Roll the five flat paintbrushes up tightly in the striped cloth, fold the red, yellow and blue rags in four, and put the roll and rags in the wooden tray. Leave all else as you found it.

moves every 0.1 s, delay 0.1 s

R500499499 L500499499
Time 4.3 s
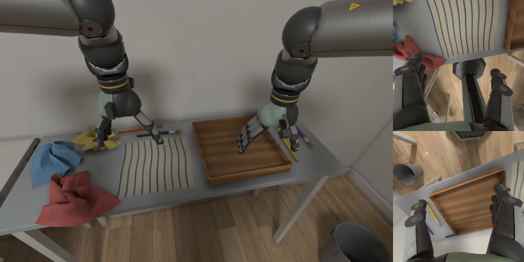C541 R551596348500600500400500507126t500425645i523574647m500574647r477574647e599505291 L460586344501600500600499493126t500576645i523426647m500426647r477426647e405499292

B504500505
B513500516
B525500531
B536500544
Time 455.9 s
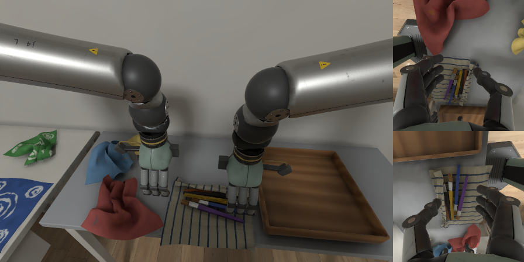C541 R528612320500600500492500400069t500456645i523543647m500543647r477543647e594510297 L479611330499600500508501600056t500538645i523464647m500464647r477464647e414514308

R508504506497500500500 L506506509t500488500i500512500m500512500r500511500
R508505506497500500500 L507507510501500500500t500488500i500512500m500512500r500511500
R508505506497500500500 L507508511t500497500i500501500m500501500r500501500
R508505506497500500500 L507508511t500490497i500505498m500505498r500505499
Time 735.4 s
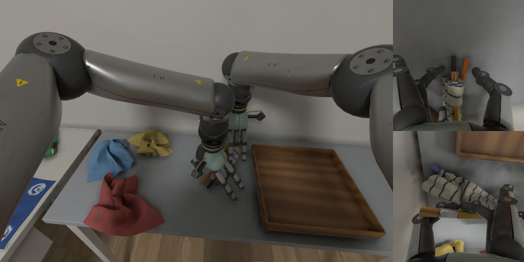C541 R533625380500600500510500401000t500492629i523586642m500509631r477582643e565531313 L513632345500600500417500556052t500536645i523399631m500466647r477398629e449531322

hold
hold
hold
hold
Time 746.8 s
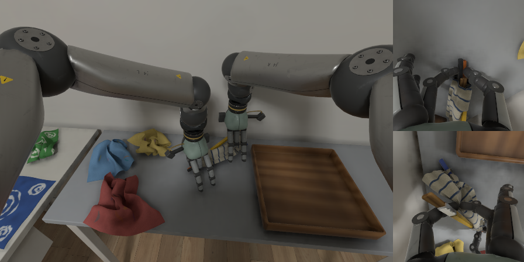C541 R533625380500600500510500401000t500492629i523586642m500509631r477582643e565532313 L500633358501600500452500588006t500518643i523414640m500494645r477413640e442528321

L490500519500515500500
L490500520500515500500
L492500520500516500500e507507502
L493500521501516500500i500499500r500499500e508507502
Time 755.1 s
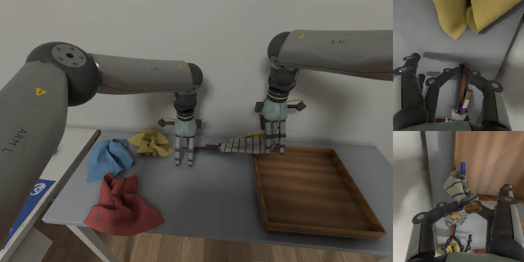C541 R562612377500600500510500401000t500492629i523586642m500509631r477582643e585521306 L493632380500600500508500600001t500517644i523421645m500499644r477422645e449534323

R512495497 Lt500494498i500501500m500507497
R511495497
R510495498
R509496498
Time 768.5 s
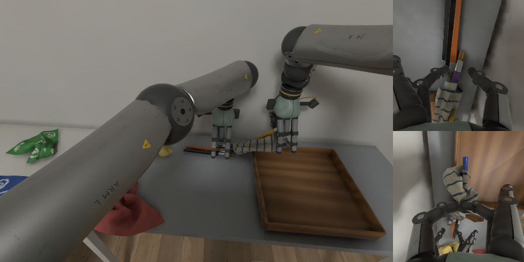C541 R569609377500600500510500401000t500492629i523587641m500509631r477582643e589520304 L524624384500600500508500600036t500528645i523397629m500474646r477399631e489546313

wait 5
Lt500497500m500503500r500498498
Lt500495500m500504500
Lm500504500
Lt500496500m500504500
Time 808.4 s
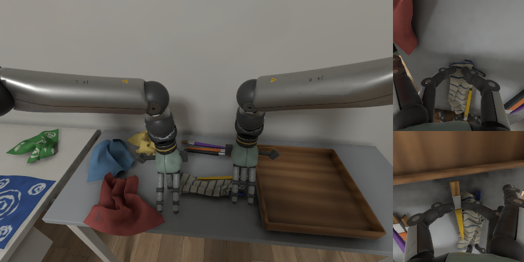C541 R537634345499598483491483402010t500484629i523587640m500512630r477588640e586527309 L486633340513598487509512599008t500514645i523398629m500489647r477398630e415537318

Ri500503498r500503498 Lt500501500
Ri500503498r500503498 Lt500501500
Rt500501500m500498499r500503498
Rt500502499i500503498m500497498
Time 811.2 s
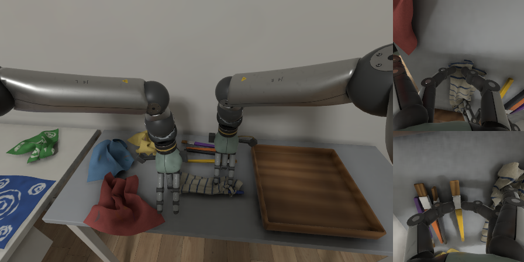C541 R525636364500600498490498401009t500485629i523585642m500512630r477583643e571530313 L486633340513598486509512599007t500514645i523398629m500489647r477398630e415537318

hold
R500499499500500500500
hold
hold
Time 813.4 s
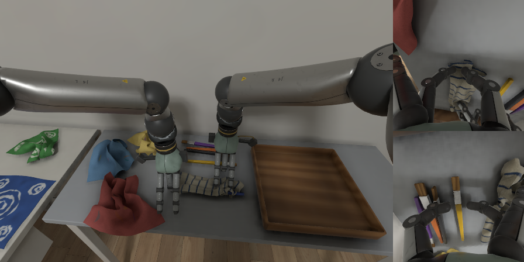C541 R525636364500600499490499400027t500477629i523603629m500521630r477600631e571530313 L486633340513598486509512599008t500514644i523398629m500489647r477398630e415537318

R500491499
hold
hold
hold
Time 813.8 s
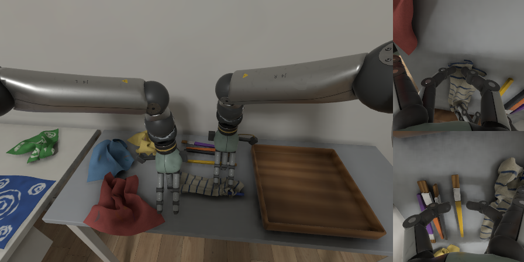C541 R525633364500600500490500400027t500477629i523603629m500521630r477600631e572528312 L486633340513598486509512599007t500514645i523398629m500489647r477398630e415537318

hold
R501496498
R502492497
R503486495499500501500
R504482491
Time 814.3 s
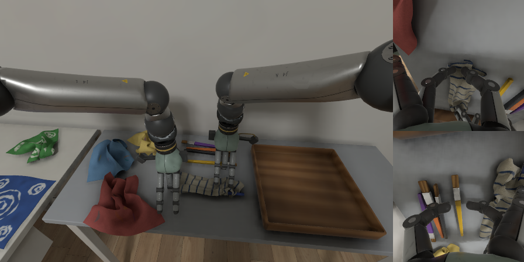C541 R525632364500600500490500400027t500477629i523603629m500521630r477600631e572527312 L486633340513598486509512599007t500514645i523398629m500489647r477398630e415537318

R507482485
R509486478 Lt500502501
R510492474
R510497472
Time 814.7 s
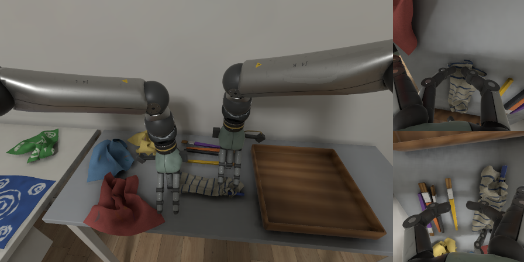C541 R528625358499600499490499400027t500477629i523603629m500521630r477600631e579522309 L486633340513598486510512599007t500514645i523398629m500489647r477398630e415537318

R511499471500500499500
R511499470
R510499470e519495491
R510501472500500500500e517495491
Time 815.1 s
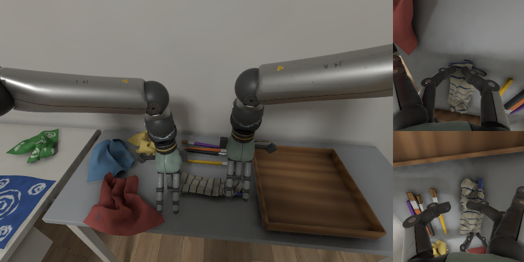C541 R533624346500600500490500400027t500477629i523603629m500521630r477600631e589520305 L486633340513598486509512599007t500514645i523398629m500489647r477398630e415537318

R508505476
R504509481
R501510488
R500507494 Lt500501501
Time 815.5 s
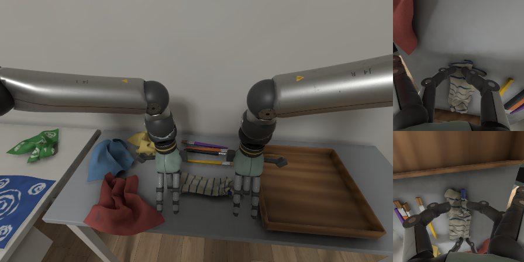C541 R536626336500600500490500400027t500477629i523603629m500521630r477600631e595519302 L486633340513598487509512599007t500514645i523398629m500489647r477398630e414537318

R500503497
R500501498
hold
hold
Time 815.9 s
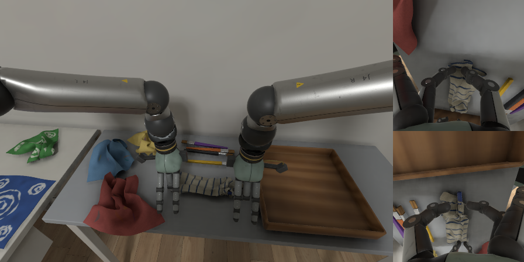C541 R536629334500600500490500400027t500477629i523603629m500521630r477600631e595520303 L486633340513598487509512599007t500513645i523398629m500489647r477398630e415537318

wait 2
R500500499 L500500499
R500502498 Lt500502500
R501505498
R501508497
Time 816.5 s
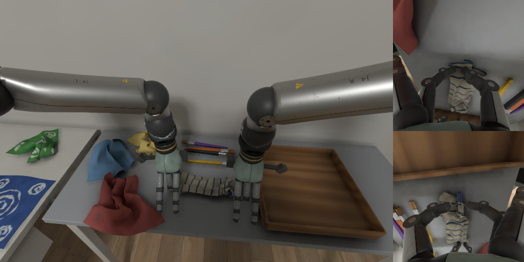C541 R536629334500600500490500400027t500477629i523603629m500521630r477600631e595521303 L486633340513598487509512599007t500514645i523398629m500489647r477398630e415537318

R501510498501501500500
R501510498
R501510499
R500509500
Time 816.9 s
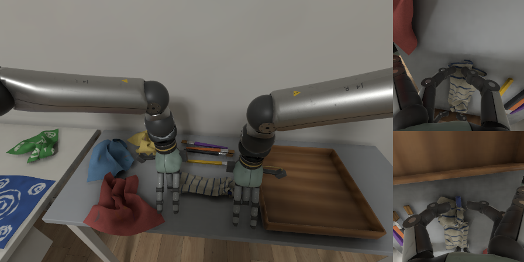C541 R536634333500600500489500401027t500477629i523603629m500521630r477600631e595523304 L486633340513598486509512599007t500514645i523398629m500489647r477398630e415537318

R500506500
R500503500 L500500499
hold
hold
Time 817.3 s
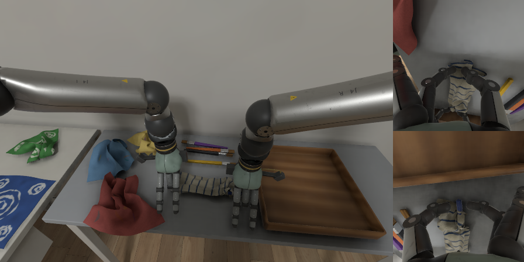C541 R537637334500600500489500401027t500477629i523603629m500521630r477600631e595525305 L486633340513598486509512599007t500514645i523398629m500489647r477398630e415537318

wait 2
Rt500502500m500499500r500502498
Rt500505500m500495500
hold
Rt500504500m500495500 Lt500501501
Rt500503500m500495500
Rt500503500m500495500
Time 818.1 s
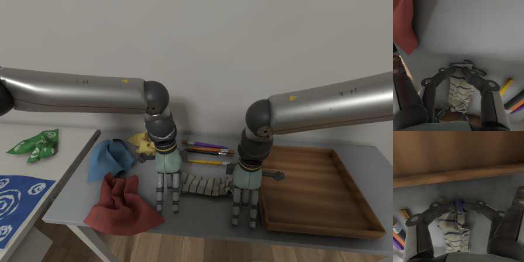C541 R537636334500600500489500401017t500482629i523603629m500516630r477600632e595525305 L486633340513598486509512599007t500514645i523398629m500489647r477398630e415537318

Rt500503499m500495500
Rt500504499m500496500 L500501499
Rt500504500
Rt500504500 L500500499t500502501
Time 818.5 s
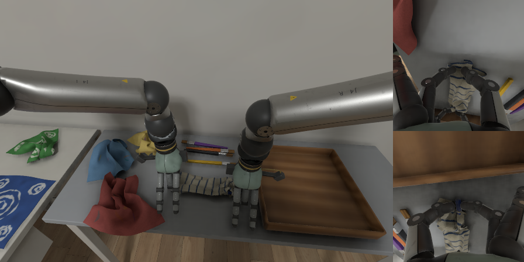C541 R537636334500600500489500401008t500485629i523603629m500511630r477600632e595525305 L486633340513598487509512599007t500513645i523398629m500489647r477398630e415537318

Rt500501499i500499501m500497499r500502498
Rt500501500i500499500m500499500r500503497
Rt500500499
Rt500503499i500498502m500496498r500502498
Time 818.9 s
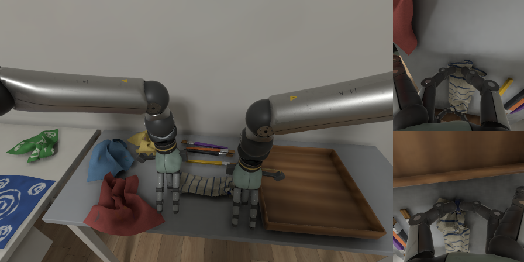C541 R537637334500600500489500401005t500487629i523601630m500509630r477599632e595525305 L486633340513598487509512599007t500514645i523398629m500489647r477398630e415537318

Rt500501500i500502499m500501500r500504496
Rr500504496
Rt500501500r500504496
hold
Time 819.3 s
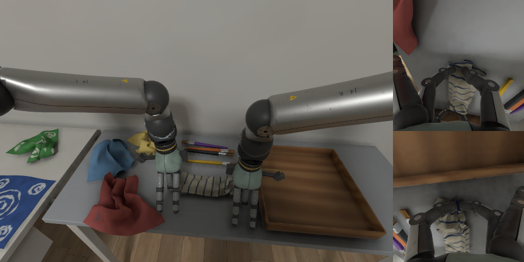C541 R537636334500600500489500401005t500488629i523603629m500510630r477599633e595525305 L486633340513598487509512599007t500514645i523398629m500489647r477398630e415537318

hold
hold
Rr500504496
hold
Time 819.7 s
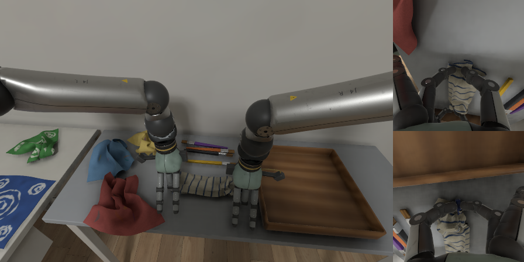C541 R537636334500600500489500401005t500488629i523603629m500510630r477598633e595525305 L486633340513598487509512599007t500514645i523398629m500489647r477398630e415537318

Lt500502500
hold
Rr500504496
hold
hold
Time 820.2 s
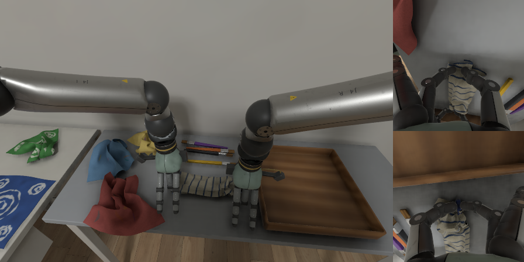C541 R537636334500600500489500401005t500488629i523603629m500510630r477598633e595525305 L486633340513598486509512599007t500514645i523398629m500489647r477398630e415537318

Lt500502501
Rr500504496
hold
hold
hold
Rr500504496
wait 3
Rr500504497
hold
hold
Rr500504496
hold
Rr500504497
Rr500503498
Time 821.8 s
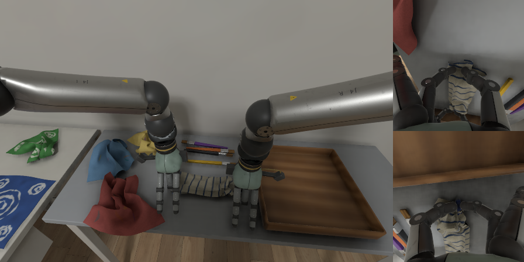C541 R537636334500600500489500401005t500488629i523603629m500510630r477599632e595525305 L486633340513598486509512599008t500514645i523398629m500489647r477398630e415537318

Rr500503497
Lt500501502
Rr500502498
hold
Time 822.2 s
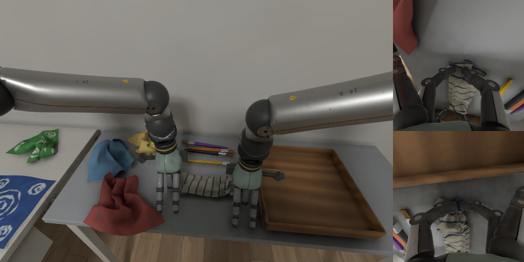C541 R537636334500600500489500401005t500488629i523603629m500510630r477600631e595525305 L486633340513598486509512599007t500514645i523398629m500489647r477398630e415537318

Lt500502501
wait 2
Lt500502500
hold
L500500499
hold
R500498499 Lt500502500
R501497499
R502494499 Lt500502500
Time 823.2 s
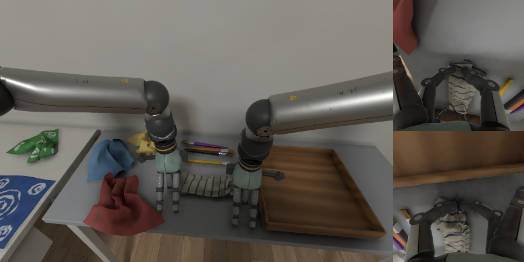C541 R537636334500600500489500401005t500488629i523603629m500510630r477601631e595525305 L486633340513598486509512599007t500514645i523398629m500489647r477398630e415537318

R503492498
R504490498 L500500499
R505489499 Lt500502501
R505488499
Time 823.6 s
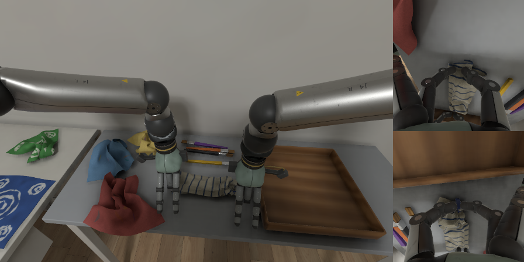C541 R538633333500600500489500401004t500488629i523603629m500510630r477601631e596523304 L486633340513598486509512599008t500514645i523398629m500489647r477398630e415537318

R506488498 L500500499
R507489498
R507490497 Lt500501501
R508490497 L500501499
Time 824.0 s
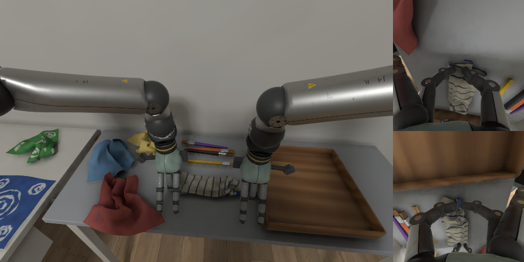C541 R541628333500600500489500401004t500488629i523603629m500510630r477601631e599521301 L486633340513598486509512599008t500514645i523398629m500489647r477398630e415537318

R508490498e505493494
R509492498e507493493 L500500499
R510494497
R512495497
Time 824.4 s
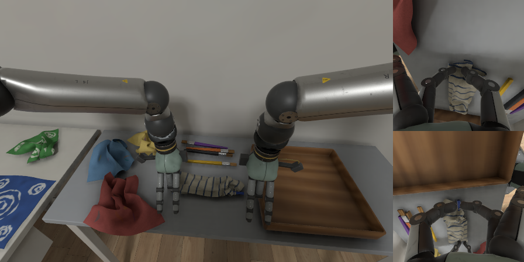C541 R545625332500600501489501401004t500488629i523603629m500510630r477601631e602518298 L486633340513598487509512599007t500514645i523398629m500489647r477398630e415537318

R512495498
R511496498
R511496498
R512496497
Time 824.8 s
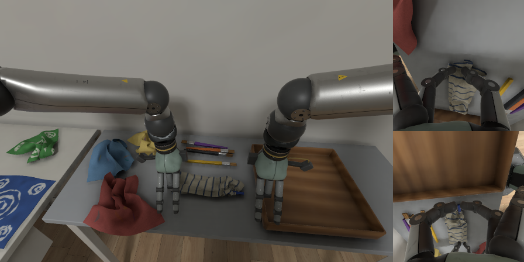C541 R550623332500600500489500401004t500488629i523603629m500510630r477601631e606517295 L486633340513598487509512599007t500514645i523398629m500489647r477398630e415537318

R512497497
R511497497
R509497498
R507497499
